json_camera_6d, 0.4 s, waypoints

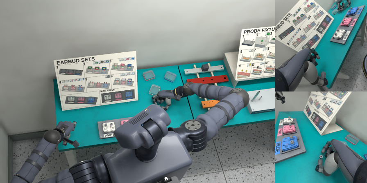R 117 88 1892, -33 78 54, -82 -52 24, 13, tips 17 27 106, 17 66 108, 7 44 74, -10 41 66, -22 39 59. L -336 222 1683, -7 51 86, -33 80 -50, 32, tips 16 -14 108, 16 -79 109, 6 -43 74, -10 -40 66, -21 -39 60. Base. Camera 1659, 7 -51 -86
{"right": {"position": [0.117, 0.088, 1.892], "rotation": [-0.460, 0.365, -0.810, -0.824, -0.515, 0.235], "gripper": 0.013, "thumb": [0.017, 0.027, 0.106], "index": [0.017, 0.066, 0.108], "middle": [0.007, 0.044, 0.074], "ring": [-0.010, 0.041, 0.066], "little": [-0.022, 0.039, 0.059]}, "left": {"position": [-0.336, 0.222, 1.683], "rotation": [0.940, 0.322, -0.112, -0.333, 0.800, -0.500], "gripper": 0.032, "thumb": [0.016, -0.014, 0.108], "index": [0.016, -0.079, 0.109], "middle": [0.006, -0.043, 0.074], "ring": [-0.010, -0.040, 0.066], "little": [-0.021, -0.039, 0.060]}, "base": [0.000, 0.000, 0.000]}

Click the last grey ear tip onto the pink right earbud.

{"right": {"position": [0.118, 0.089, 1.897], "rotation": [-0.460, 0.368, -0.808, -0.824, -0.515, 0.235], "gripper": 0.013, "thumb": [0.017, 0.027, 0.107], "index": [0.017, 0.066, 0.108], "middle": [0.007, 0.044, 0.074], "ring": [-0.010, 0.041, 0.066], "little": [-0.021, 0.039, 0.059]}, "left": {"position": [-0.336, 0.222, 1.683], "rotation": [0.940, 0.322, -0.112, -0.333, 0.800, -0.500], "gripper": 0.032, "thumb": [0.016, -0.014, 0.108], "index": [0.016, -0.079, 0.109], "middle": [0.006, -0.043, 0.074], "ring": [-0.010, -0.040, 0.066], "little": [-0.021, -0.039, 0.059]}, "base": [0.000, 0.000, 0.000]}
